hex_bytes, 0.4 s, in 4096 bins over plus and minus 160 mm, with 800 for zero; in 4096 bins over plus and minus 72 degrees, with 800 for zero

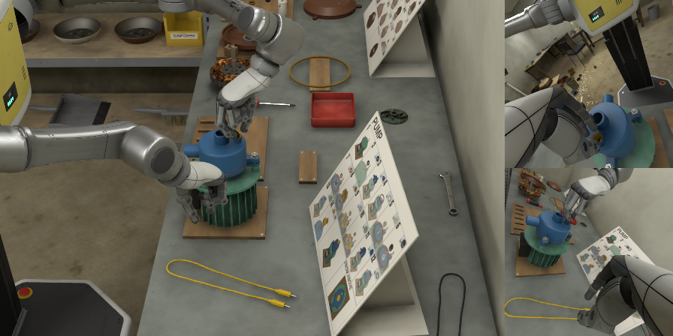R -140 1021 1252, 0 100 0, 75 0 66, 9, tips 16 32 134, 17 69 136, 7 47 81, -11 44 71. L -75 1010 1526, 0 100 -1, 90 0 44, 13, tips 16 -35 134, 25 -65 135, 7 -64 135, -11 -45 66. Base. Camera 1246, -2 59 81, 100 4 0

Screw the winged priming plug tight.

800800800800800800E9480080080080080080080080080080080080080280377A7FC8045E8C9D7F88327FF7FD7BA8038007B780080081381B800800800
